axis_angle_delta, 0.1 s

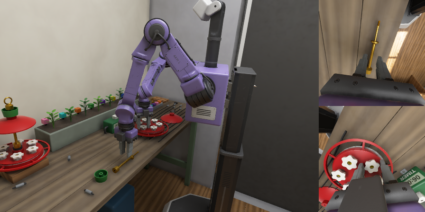R 381 48 866, 0 0 -100, 78 63 0, 47. L 355 331 860, 0 0 -100, -98 20 0, 28. Base. Camera -5 1071 1381, 26 -91 -33, -95 -30 5

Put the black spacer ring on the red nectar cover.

right position: 0.0 0.0 0.2
left position: 0.0 0.0 0.0
base: 0.0 0.0 0.0
